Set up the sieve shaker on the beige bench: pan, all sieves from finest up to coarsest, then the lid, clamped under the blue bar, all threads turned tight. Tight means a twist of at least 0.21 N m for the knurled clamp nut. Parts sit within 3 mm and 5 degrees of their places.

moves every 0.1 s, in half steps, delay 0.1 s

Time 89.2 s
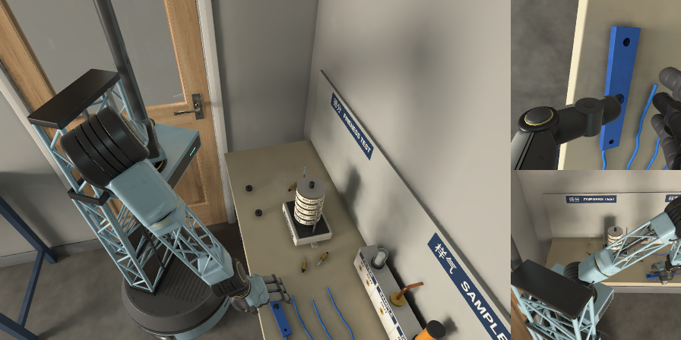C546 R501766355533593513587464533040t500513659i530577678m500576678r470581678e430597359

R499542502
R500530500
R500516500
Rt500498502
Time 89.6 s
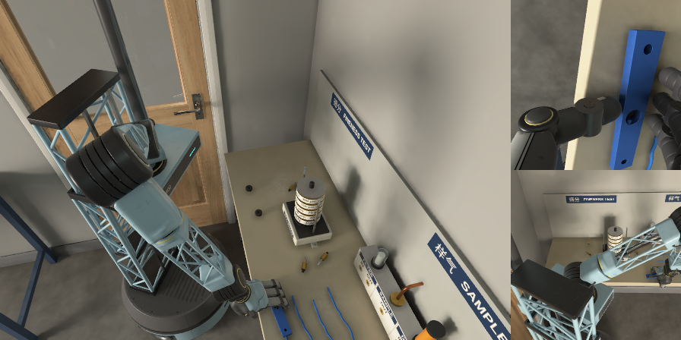C546 R501774355534593512588464532039t500514657i530577678m500576678r470576678e431604354

Rt500494507
Rt500492508
Rt500495506i500493500m500492501r500491501
Rt500508492i500488502m500488502r500487502
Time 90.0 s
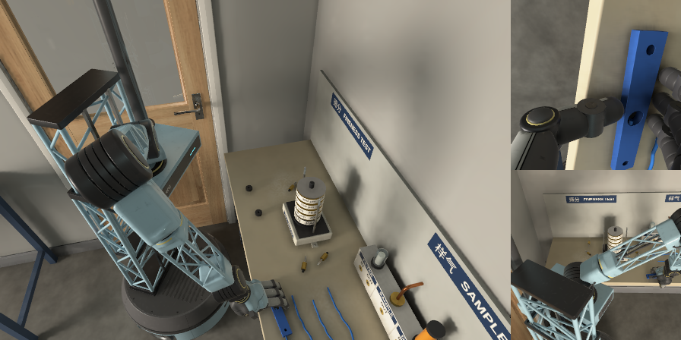C546 R501775355534593512588464532038t500515657i530577678m500576678r470576678e431605354

Rt500511487i500488502m500488501r500487502
R502506501t500511488i500489501m500490500r500488501
Ri500490500m500490500r500487501
Rt500505494i500489500m500487501r500485501
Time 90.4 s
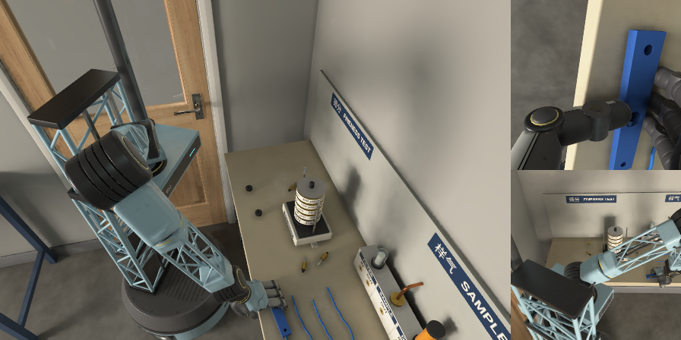C546 R502775355534593512587463532021t500523649i530567679m500567679r470567679e430605353

Rt500506492i500489501m500486501
hold
Rt500506493
hold
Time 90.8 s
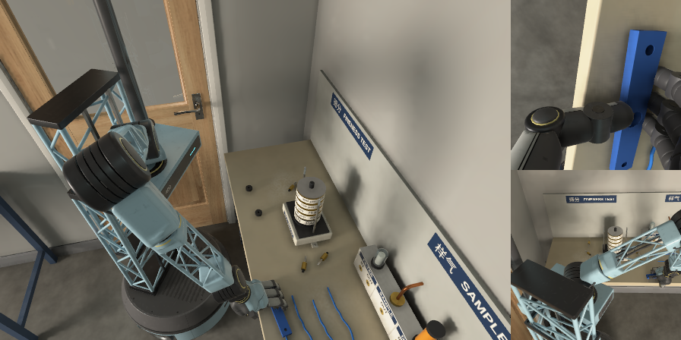C546 R502775355535593512587463532020t500523648i530566679m500566679r470566679e430605353

hold
R497480500
R498456503
R508432519499502502500
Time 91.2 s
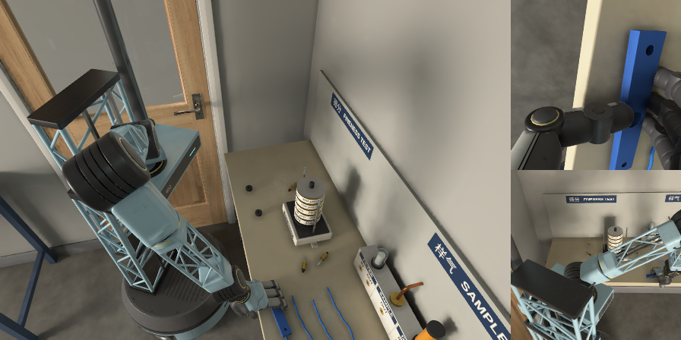C546 R501774355534593513587463532019t500523648i530566679m500565679r470565679e430604354

R516422535
R523418551500502500500e517424572
R527418562500502500500e519424579
R531420570500504500500
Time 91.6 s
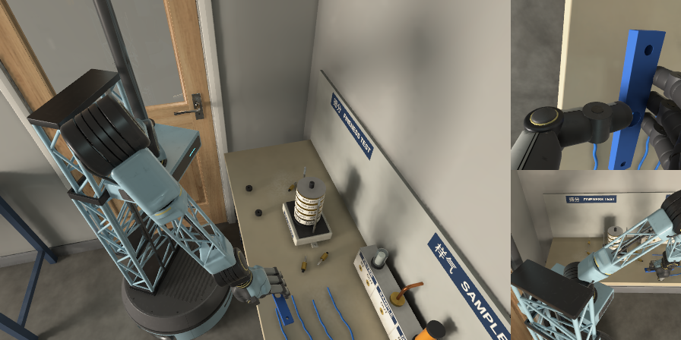C546 R504759361534593512588464531019t500522648i530565679m500565679r470565680e431590366

R530422572
R530426575502504501500
R532428576
R533430577500504500500
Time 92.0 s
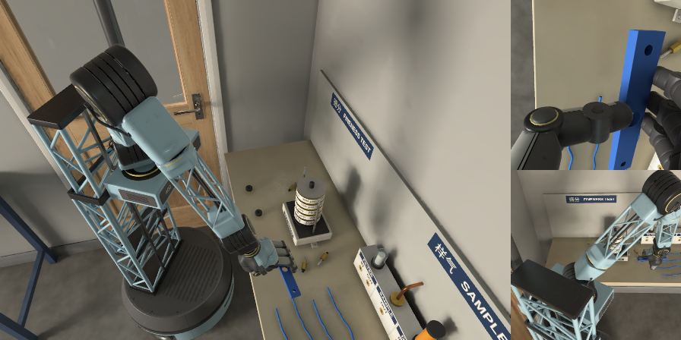C546 R510743377534593511589464529019t500522648i530565679m500565679r470564680e434576384

R533430577501504498500
R534432580501504498500
R534434580
R535436581500504500500
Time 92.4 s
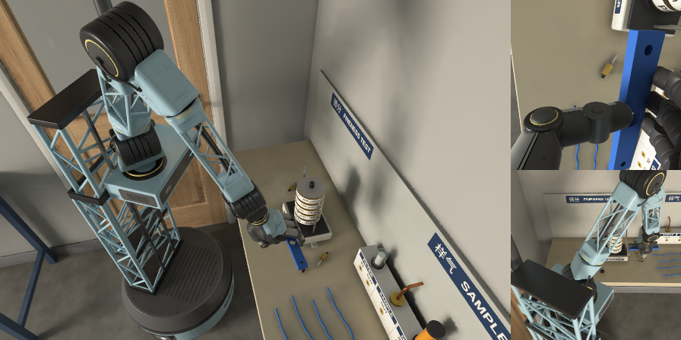C546 R517727395535593509590464525019t500522649i530565679m500565679r470564680e436562408

R535436581
R536438584500504500500e487472581
R536440584e480478564
R537444583501504498500e480482551
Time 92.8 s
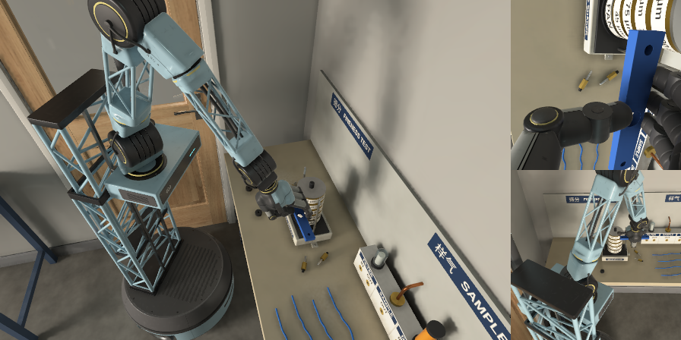C546 R524714413534594508591465523019t500522649i530565679m500565679r470564680e433556426

R538450584e484486546
R537456585501504498500e491490547
R536464584
R532480576500502500500
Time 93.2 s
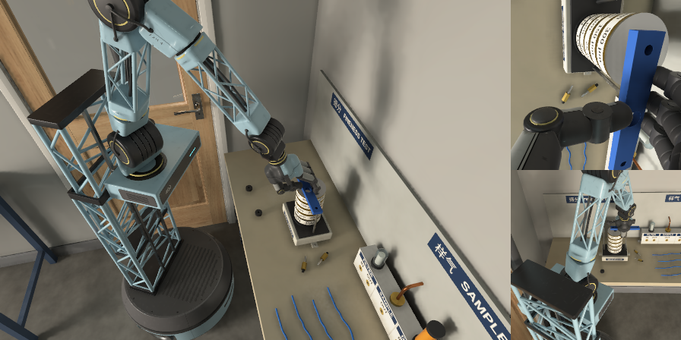C546 R531705428535593508591464521019t500522649i530565679m500565679r470564680e431553434

R527498562
R519520543
R509536525
R503532510
